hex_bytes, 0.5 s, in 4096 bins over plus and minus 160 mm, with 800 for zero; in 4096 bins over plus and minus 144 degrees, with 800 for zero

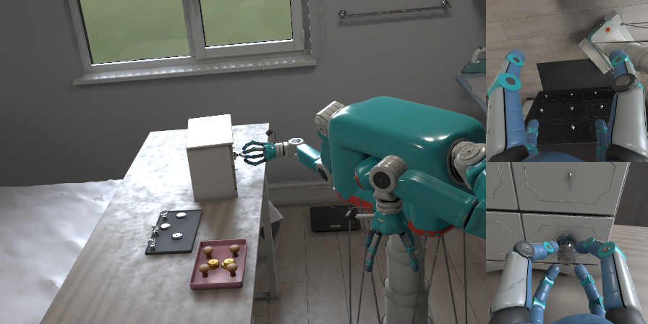R -94 984 2263, -100 -1 -6, -5 67 74, 34, tips 0 -24 123, 24 0 122, 0 24 123, -24 0 123. L 267 816 1195, 1 100 -1, -58 2 82, 126, tips 0 73 123, 73 0 123, 0 -73 123, -73 0 123. Base. Camera 1065, -4 41 91, 99 11 0

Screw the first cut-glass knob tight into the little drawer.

7FF8028057FF7FE475B578007F380280D8008028008008007F1800806800800800800800800000800800800800800800800800800800800800800800800
